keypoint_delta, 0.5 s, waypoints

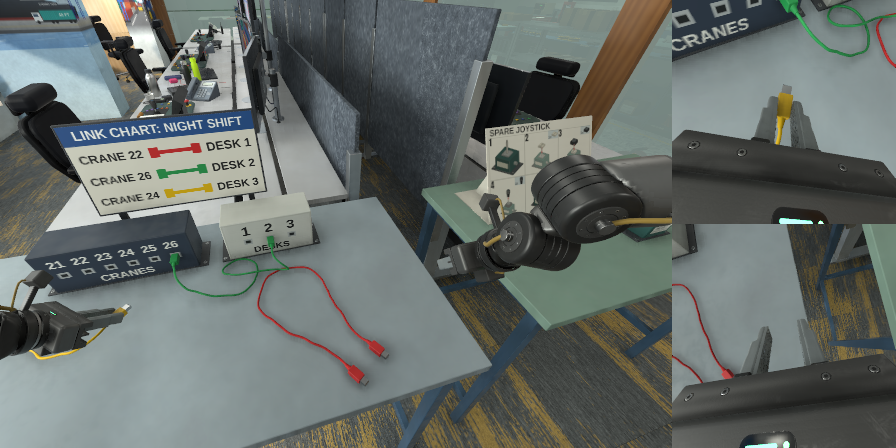R 240 438 403, -15 81 57, 96 0 26, 33. L -468 532 336, 29 70 65, 91 0 -41, 17. Base. Camera 1453, 0 64 77, 100 0 0

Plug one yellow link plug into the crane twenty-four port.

R500500500 L526497578391500531418500495 B500500500
